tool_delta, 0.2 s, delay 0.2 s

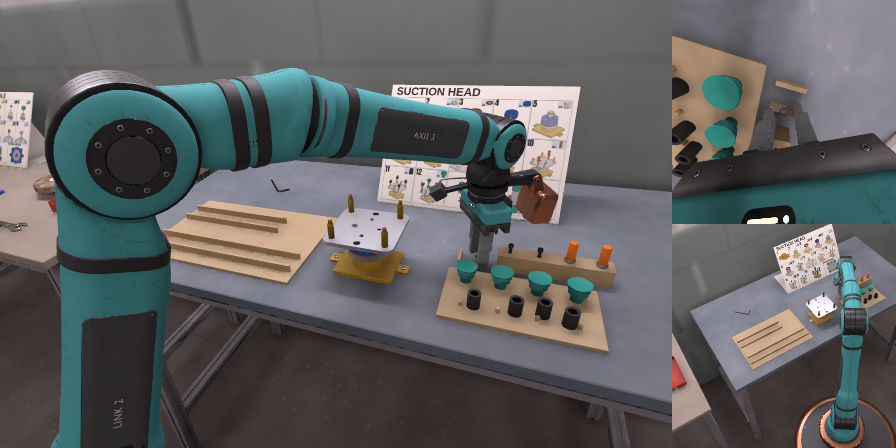R 242 467 649, 0 100 0, -13 0 99, 26. Camera 1315, -4 51 86, 100 8 0

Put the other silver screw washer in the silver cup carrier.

R500500498500500500474
